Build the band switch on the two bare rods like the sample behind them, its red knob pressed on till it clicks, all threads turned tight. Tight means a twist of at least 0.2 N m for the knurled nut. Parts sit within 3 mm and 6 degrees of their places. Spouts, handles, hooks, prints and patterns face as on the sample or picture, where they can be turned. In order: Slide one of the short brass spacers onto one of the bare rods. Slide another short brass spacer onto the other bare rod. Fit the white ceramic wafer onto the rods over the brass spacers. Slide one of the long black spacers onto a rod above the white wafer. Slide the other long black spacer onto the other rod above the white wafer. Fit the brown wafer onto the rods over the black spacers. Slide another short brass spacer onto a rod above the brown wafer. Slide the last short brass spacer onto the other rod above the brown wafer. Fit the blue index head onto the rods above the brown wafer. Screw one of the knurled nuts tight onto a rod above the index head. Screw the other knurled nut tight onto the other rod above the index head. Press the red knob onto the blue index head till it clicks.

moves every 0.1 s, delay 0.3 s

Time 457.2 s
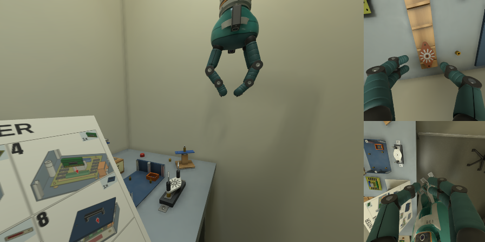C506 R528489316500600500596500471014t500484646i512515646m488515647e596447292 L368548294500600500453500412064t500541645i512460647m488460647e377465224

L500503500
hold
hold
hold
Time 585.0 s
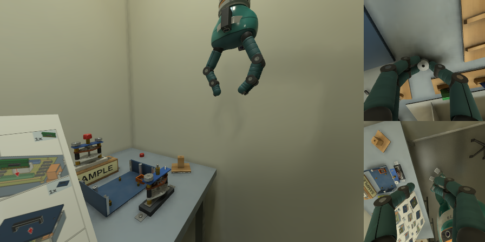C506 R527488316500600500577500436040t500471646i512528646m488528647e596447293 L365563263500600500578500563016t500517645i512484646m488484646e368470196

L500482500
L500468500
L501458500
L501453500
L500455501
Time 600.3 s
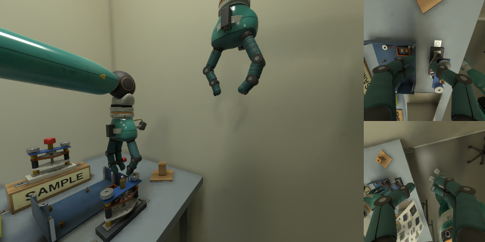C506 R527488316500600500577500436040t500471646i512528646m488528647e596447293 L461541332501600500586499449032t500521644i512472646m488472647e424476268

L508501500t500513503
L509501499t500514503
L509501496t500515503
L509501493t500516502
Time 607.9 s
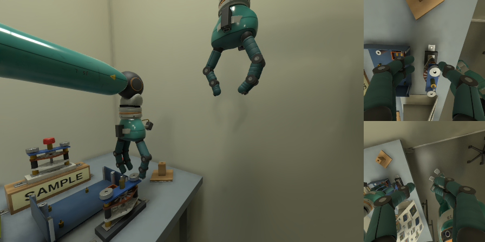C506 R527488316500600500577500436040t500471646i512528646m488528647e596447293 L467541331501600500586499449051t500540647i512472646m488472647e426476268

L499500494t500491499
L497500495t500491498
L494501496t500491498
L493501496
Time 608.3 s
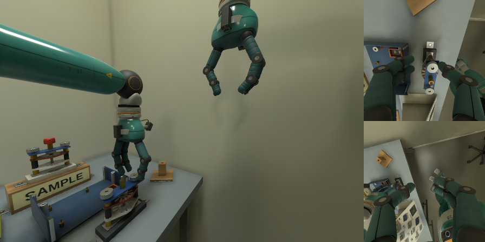C506 R527488316500600500577500436040t500471646i512528646m488528647e596447293 L467541329501600500586499449046t500535646i512472646m488472647e424476268

L492500497t500491498
L491500498t500490498
L491500500
L490500502t500489498
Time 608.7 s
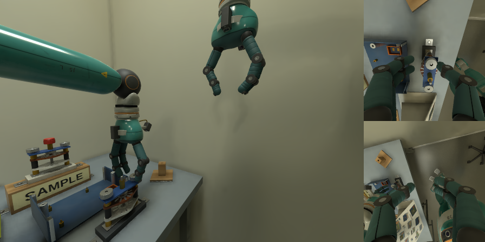C506 R527488316500600500577500436040t500471646i512528646m488528647e596447293 L466541327501600500586499449044t500533646i512472646m488472647e421476267

L490501504
L491501505t500488498
L492500507t500487498
L493500510
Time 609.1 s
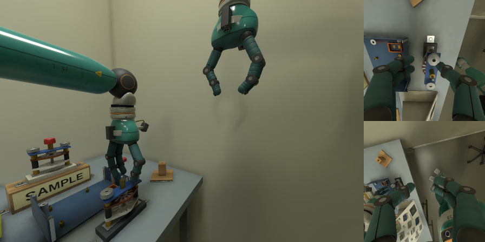C506 R527488316500600500577500436040t500471646i512528646m488528647e596447293 L463541326501600499586499448044t500533646i512472646m488472647e419476266

L496499511t500488497
L500499511t500494498
L501500509t500499499
L501500507t500503501
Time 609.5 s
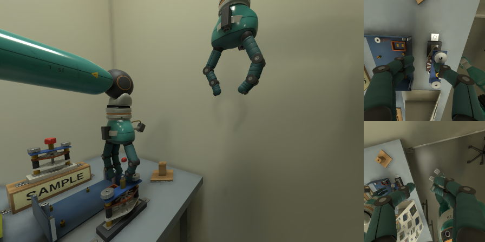C506 R527488316500600500577500436040t500471646i512528646m488528647e596447293 L460542327500600499585499448036t500525645i512472646m488472647e419476266

L501500505t500505501
L503500505t500506502
L504500505t500507502
L505501505t500508502
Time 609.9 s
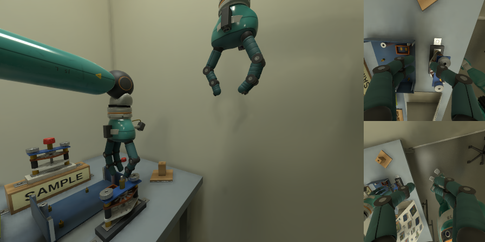C506 R527488316500600500577500436040t500471646i512528646m488528647e596447293 L460541331500600500586499449032t500521643i512472646m488472647e422476267

L506501504t500509502
L507501502t500510502
L508501500t500511502
L509500499t500512502
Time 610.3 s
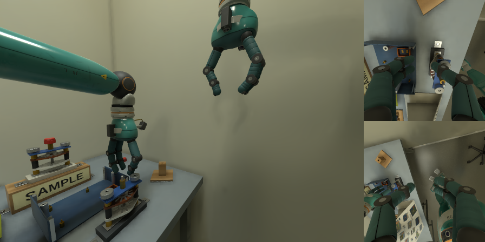C506 R527488316500600500577500436040t500471646i512528646m488528647e596447293 L461541333500600500586499449034t500523644i512472646m488472647e425476268

L509500499t500514502
L509500496t500515502
L509501493t500516502
L508501491t500516502
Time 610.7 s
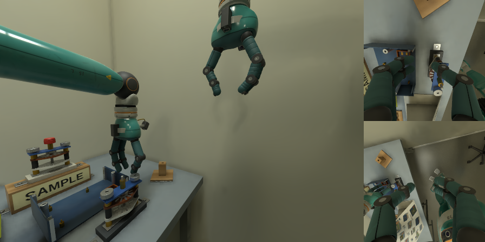C506 R527488316500600500577500436040t500471646i512528646m488528647e596447293 L463541334500600500586500449034t500523644i512472646m488472647e427476268

L506501490t500516502
L502501491
L500500494t500499500
L499500495t500491500
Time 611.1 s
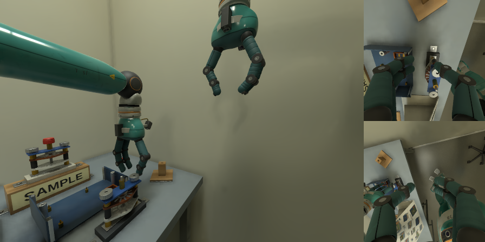C506 R527488316500600500577500436040t500471646i512528646m488528647e596447293 L467541333501600500586499449047t500536646i512472646m488472647e427476268

L499500495t500489499
L499500494t500491499
L497500495t500491499
L495500496t500492499
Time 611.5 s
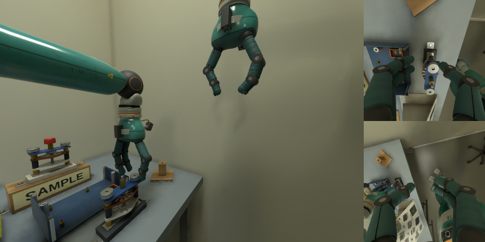C506 R527488316500600500577500436040t500471646i512528646m488528647e596447293 L467541330501600500586499449048t500537646i512472646m488472647e424476268

L493501497t500492499
L492501497t500491498
L491500497t500490498
L491500500t500489498
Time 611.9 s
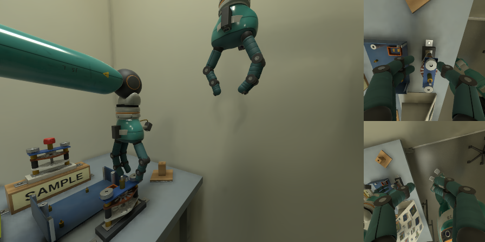C506 R527488316500600500577500436040t500471646i512528646m488528647e596447293 L466541328501600500586499449045t500533646i512472646m488472647e422476267

L491500503
L491500504t500488498
L490500505
L491500507t500487497
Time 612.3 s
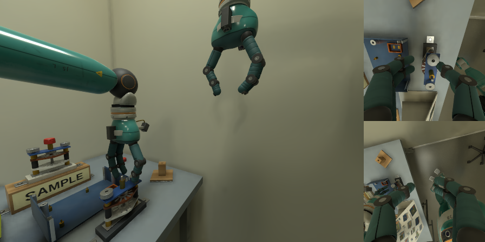C506 R527488316500600500577500436040t500471646i512528646m488528647e596447293 L464541326501600499586499448044t500533646i512472646m488472647e420476266

L493500509t500486497
L496500511
L499500511t500493498
L501499511t500497499
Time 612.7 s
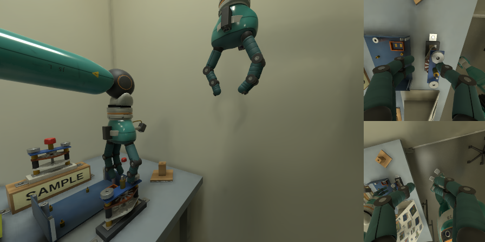C506 R527488316500600500577500436040t500471646i512528646m488528647e596447294 L461542327500600499585499448040t500528645i512472646m488472647e419476266

L501499508t500501500
L502500506t500504501
L503500505t500507502
L503500505t500508502
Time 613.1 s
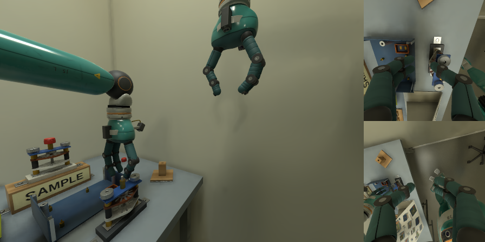C506 R527488316500600500577500436040t500471646i512528646m488528647e596447293 L460541330500600500586499448031t500520643i512472646m488472647e421476267

L504500504t500509502
L506501503t500510502
L508501502t500510502
L509501501t500511502
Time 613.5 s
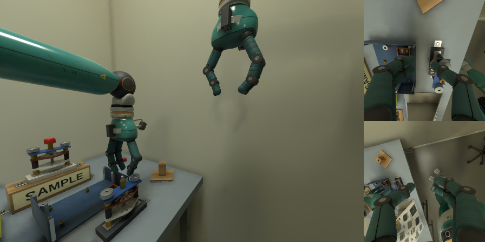C506 R527488316500600500577500436040t500471646i512528646m488528647e596447293 L461541333500600500586500449034t500523644i512472646m488472647e424476268

L509501500t500513502
L510501499t500514503
L511501497t500515503
L510501494t500517503
